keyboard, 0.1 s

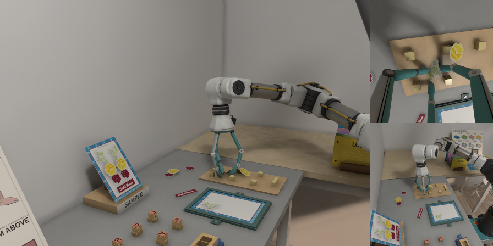R 133 446 1056, 6 99 -15, 40 -16 -90, 32, tips 0 -14 198, 19 12 199, -27 16 200. Base. Camera 464, 0 24 97, 100 1 0

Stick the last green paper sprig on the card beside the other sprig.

> z8 index 1 2 1
